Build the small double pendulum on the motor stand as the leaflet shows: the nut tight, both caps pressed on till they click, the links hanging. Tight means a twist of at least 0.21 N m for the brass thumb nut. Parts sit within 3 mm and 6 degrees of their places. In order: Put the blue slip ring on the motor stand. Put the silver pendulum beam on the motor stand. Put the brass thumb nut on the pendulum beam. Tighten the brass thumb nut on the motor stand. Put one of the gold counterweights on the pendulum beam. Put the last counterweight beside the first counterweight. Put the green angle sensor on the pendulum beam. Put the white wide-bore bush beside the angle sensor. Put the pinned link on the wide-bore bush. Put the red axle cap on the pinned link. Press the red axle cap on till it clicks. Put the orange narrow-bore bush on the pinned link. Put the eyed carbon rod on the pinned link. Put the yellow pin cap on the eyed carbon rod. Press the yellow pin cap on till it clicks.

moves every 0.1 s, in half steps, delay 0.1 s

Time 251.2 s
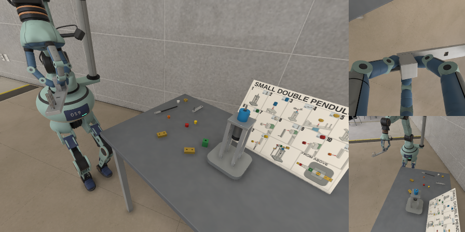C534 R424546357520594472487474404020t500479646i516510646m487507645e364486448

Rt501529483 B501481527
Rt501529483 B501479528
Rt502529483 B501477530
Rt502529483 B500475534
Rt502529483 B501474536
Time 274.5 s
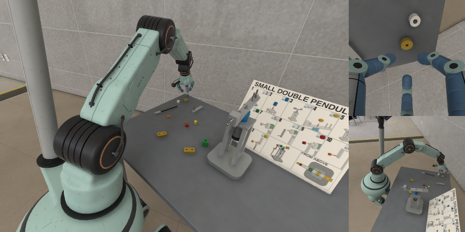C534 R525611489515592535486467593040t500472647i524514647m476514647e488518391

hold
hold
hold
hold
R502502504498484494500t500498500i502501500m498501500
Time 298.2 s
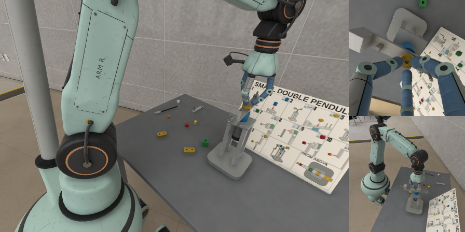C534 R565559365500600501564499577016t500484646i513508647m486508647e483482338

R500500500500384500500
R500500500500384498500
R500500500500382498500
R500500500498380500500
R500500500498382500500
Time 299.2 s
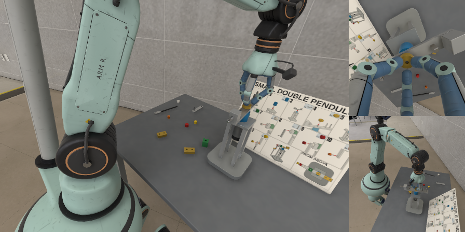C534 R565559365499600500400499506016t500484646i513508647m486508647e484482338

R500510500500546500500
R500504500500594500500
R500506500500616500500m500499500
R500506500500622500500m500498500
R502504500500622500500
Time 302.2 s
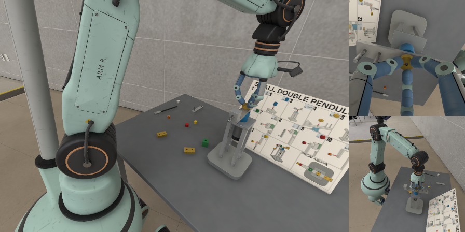C534 R565560365500600500415500447015t500484646i513508646m487508647e484482338

hold
R502496500
R502490500500494500500m499499500
R500490500500452500500t500500499i500499500
R500496500500408500500t500501499
R500500500500386500500m500501500
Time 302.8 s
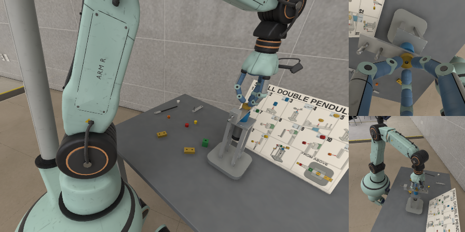C534 R565559365500600500431500428016t500484647i513509647m486507647e483482338

R500500500500382500500
R500500500500384500500
R500500500500384500500
R500500500500382500500
R500500500500384500500
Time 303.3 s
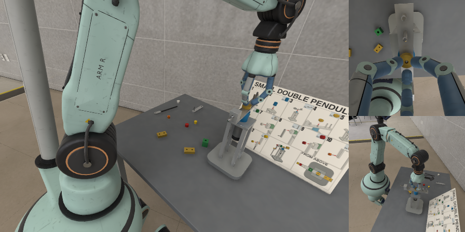C534 R565559365500600500534500406015t500484646i513508647m486508647e483482338

R500500500500382500500
R500500500500382500500
R500500500500382500500
R500500500500382500500
R500500500500382500500
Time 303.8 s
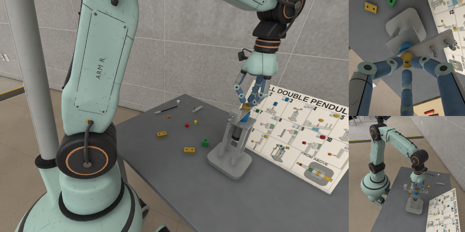C534 R565559365500600500599500488015t500484646i513508647m486508647e483482338

R500500500500382500500
R500500500500384500500
R500500500500382500500
R500500500500380500500
R500500500500384500500
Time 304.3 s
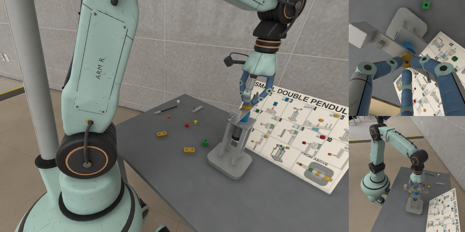C534 R565559365500600501554499584015t500484646i513508647m486508647e483482338

R500500500498384500500
R500500500498382498500
R500500500500382500500
R500500500500382500500
R502500500500382500500
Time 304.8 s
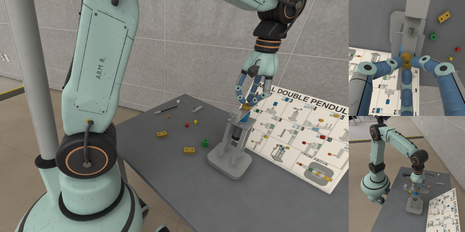C534 R565559365500600500449499586015t500484646i513508647m486508647e483482338

R500500500500382500500
R500500500500382500500
R500502500500392500500
R500510500500434500500
R498516500500482500500
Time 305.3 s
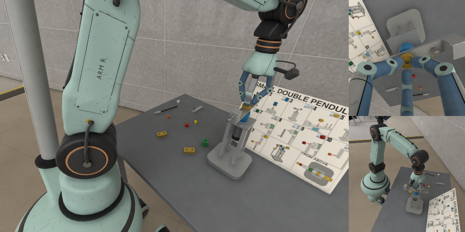C534 R565559365499600500400499500015t500484646i513508647m486508647e484482338

R500512500500544500500
R500508500500594500500
R502508500500616500500i500501500m500499500
R502508500500618500500
R502508500500620500500i500502500
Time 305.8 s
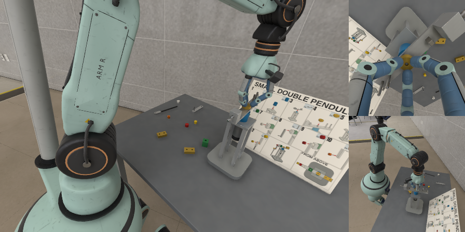C534 R565560365500600501419499559015t500485646i514507646m487509647e484482338

R500508500500620500500t500500501
R500506500500620500500m499498500
R502506500500620502500
R502508500500620502500t500499500m499497500
R500508500500620500500i499502500
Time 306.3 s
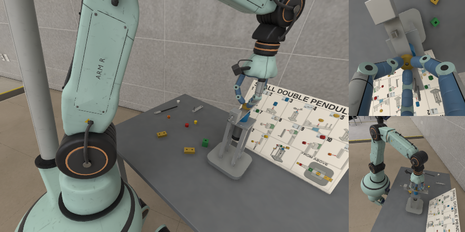C534 R565561365500600501517499599015t500485647i514507646m487508646e483482338

R500508500500620500500
R500508500500618502500
R500506500500620502500i499502501
R500506500500620500500t500498501i498502501
R500506500500618500500
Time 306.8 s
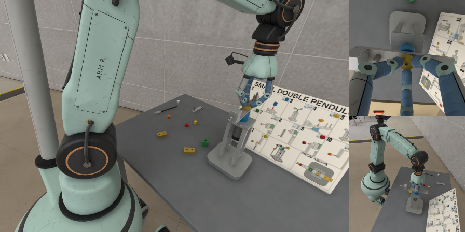C534 R565561365500600500596500528015t500485646i514508646m486507646e483482338

R500508500500620500500
R500508498500622500500
R500508498500620500500
R500508500502622500500m501499501
R500508500502620502500
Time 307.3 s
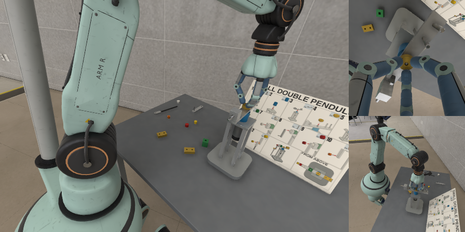C534 R565561365501600499568499427015t500484647i513507647m486507646e483482338

R500508500500620502500
R500508500500620502500t500500501i500502500
R500508502500620500500t500501500
R500508502500620500500
R502508500500618500500m500499500
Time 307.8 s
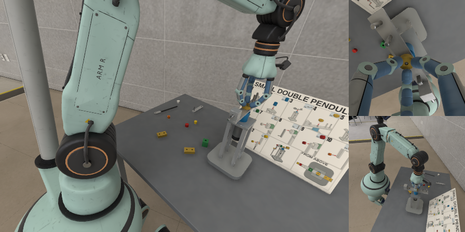C534 R565561365500600500464500407015t500484647i513509647m488508647e484482338

R502508500500610500500m499499500
R502508500500574500500
Ri500499500
Rm498499500
hold
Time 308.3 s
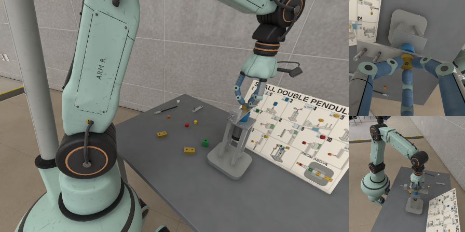C534 R565561365500600500416500446015t500485647i513509647m487508646e484482338

R502506500i501498500m498498500
R502498500
R502492500500494500500
R500490500500452500500m500500501
R500494500500408500500m501501500
R500498500500386500500
R500500500500384500500
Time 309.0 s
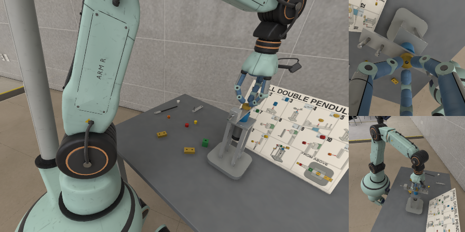C534 R565559365500600500440500420016t500485647i514507647m486507647e484482338

R500500500500384500500
R500500500500384500500
R500500500500384500500
R500500500500382500500
R500500500500382500500
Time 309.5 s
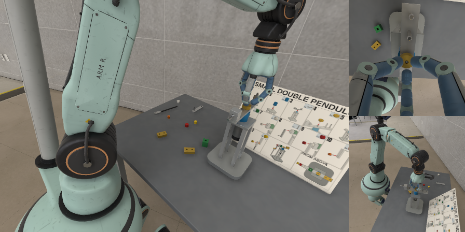C534 R565559365500600499544500410015t500485647i514507647m487507647e483482338

R500502500500382500500
R500502500500382500500
R500500500500384500500
R500500500500382500500
R500500500500382500500
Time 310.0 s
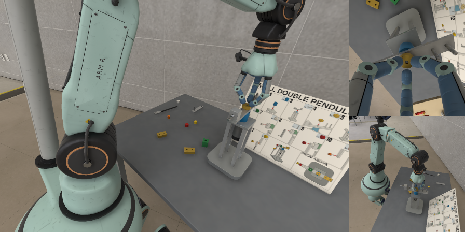C534 R565559365500600500600500500015t500485647i514507647m487507647e483482338

R500500500500382500500
R500500500500382500500
R500500500500382500500
R500500500500382500500
R500500500500382500500
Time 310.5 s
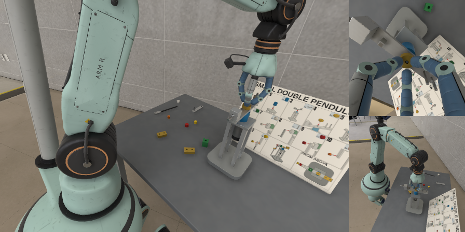C534 R565559365500600501545499589015t500485647i514507647m487507647e483482338

R500500500498382500500
R500500500498384500500
R500500500500382500500
R500500500500382500500
R500500500500382500500
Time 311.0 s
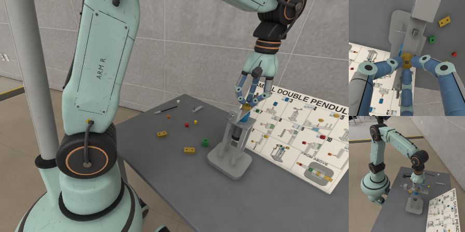C534 R565559365499600500440499580015t500485647i514507647m487507647e484482338

R500500500500384500500
R500502500500390500500
R500510500500430500500
R500516500500484500500
R500512500500540498500
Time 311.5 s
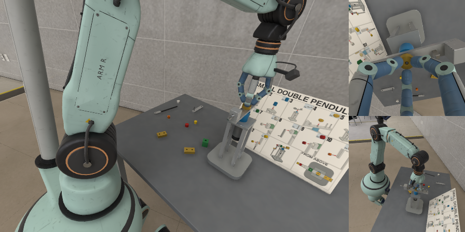C534 R565560365499600500400499497015t500485647i514507647m487507646e484482338

R500510498500584500500
R502510498500602500500i499501500m498500502
R502510498500604500500
R500510498500606500500i499501500
R500510498500606502500m497499502
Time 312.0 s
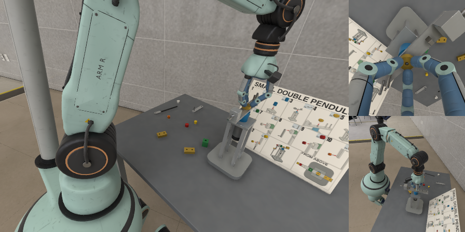C534 R565561365500600501420500561014t500485647i514507647m488509645e483482338

R500510498500606502500t500499499
R500510498500606502500i499501500m496499502
R500510498498606502500m496499503
R500510498498606502500i499501500m495499503
R500510498500606502500t500500501
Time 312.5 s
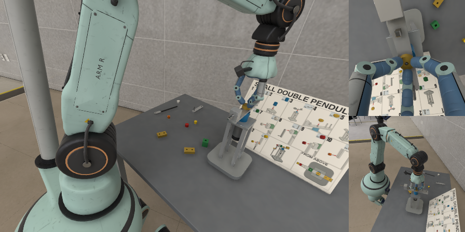C534 R565561365501600501505499600015t500484646i513508647m488508645e483482338

R500510498500606502500i500499500
R500510498500608502500m494499503
R498510500500600502500t500501500m493499504
R498510500500562502500
Rm493500504
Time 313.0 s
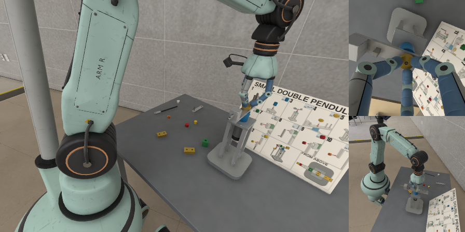C534 R565561365501600500585499553014t500484647i513508647m488507646e483482338

R498510498500506502500m492500503
hold
hold
R498512498500532502500m491500503
R500510498500564502500
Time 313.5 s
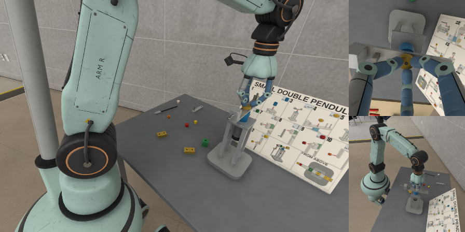C534 R565561365502600500590499544014t500485647i513507647m488507646e483482338

R498510500502576502500
R498510500502576502500
R498510498500578502500m491501504
R500510498500578502500
R498510500502578502500m490501504
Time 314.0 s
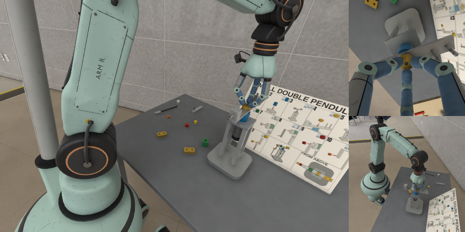C534 R565561365501600500598499482014t500485647i513507647m488507646e483482338

R498510500502578502500
R498512500500578502500
R498512500500578502500m490501504
R498510500502578500500
R498510500502576500500
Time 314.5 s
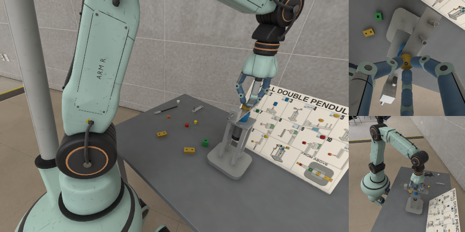C534 R565561365501600499562499422014t500485647i513507647m487507646e484482338

R498512500500578502500m489501504
R498512502500578502500
R498510502502578500500
R500510502502572500500m488502505
R500510502500546500500
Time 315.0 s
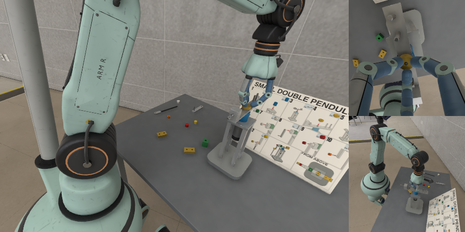C534 R565561365500600499496499400014t500485647i513507647m488508646e484482338

Rm488501505
hold
hold
R498500502t500489500i509506500m477506503
R498490502500494500500m475507503
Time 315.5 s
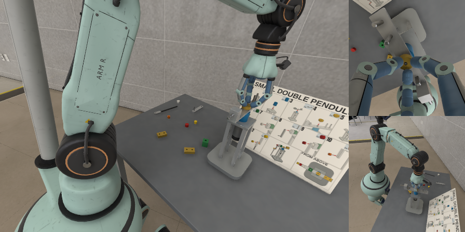C534 R565560365500600499477499403015t500485647i513507647m487509647e484482338

R498488502500458500500m484506500
R500492500500420500500i504502500m503502498
R502498500500404500500m510499497
R500500500500398500500m510499498
R500502500500396500500m506499499
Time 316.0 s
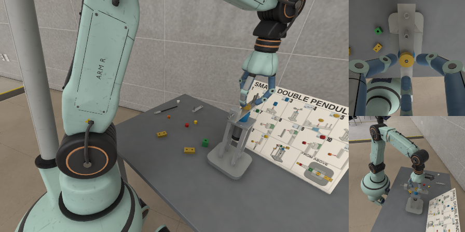C534 R565559365500600499536499407039t500474647i522513647m474514647e483482338

R500502500500404500500
R500506500500438500500
R500510500
R500514500
R500518500
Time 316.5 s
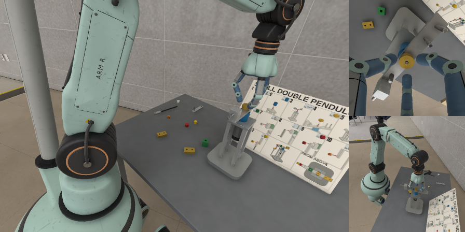C534 R565560365501600499580499440036t500474647i522513647m478513647e483482338

R500516500
R500510500
R500504500
R500502500
hold
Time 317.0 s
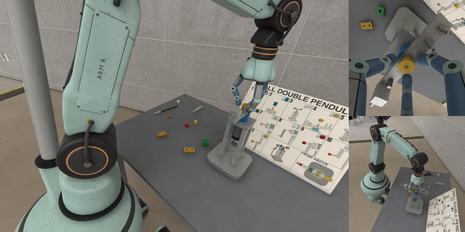C534 R565563365500600499580499440036t500474647i522513647m478513647e484482338

hold
R498502500t500505500i496498500m505497500
hold
R498502500t500505500i496498500
R500500500500502500500t500505500i496497500m505497500
R500500500500514500500t500505500i496497500m505497500
R500500500500530500500t500503500i500500499m502498500
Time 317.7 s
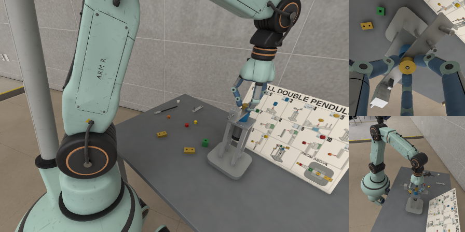C534 R565564365501600499580499439026t500479647i519511647m482510647e484482338

R500500500500536500500t500510495i487493493m513492492
R500502500500536500500t500520489i474487484m524485483
R500502502500538500500t500527483i465482475m532480474
R500500502500538500500t500526484i466484476m530480476
R500498500500534500500t500525485m529479476
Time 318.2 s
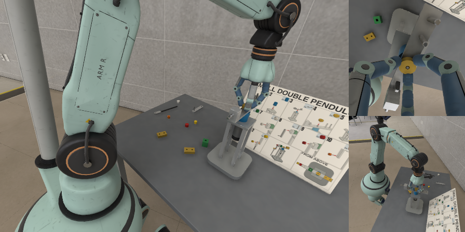C534 R565564365500600499557499418021t500482646i518509646m486511646e484482338

R502498500500532500500
R502498500500532500500m529478476
R500498500500532500500
R500498500500532500500
R500498500500528500500
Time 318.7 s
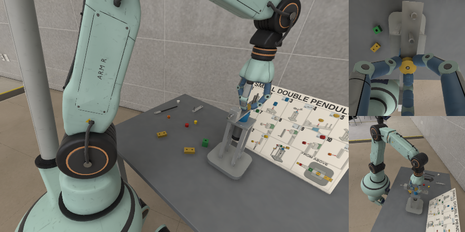C534 R565564365500600499528499404021t500483646i518508646m486511646e484482338

R500498500502528500500i465486476m528477476
R502498498502528500500
R500498498500528500500
R500498500500524500500
R500498500500518500500
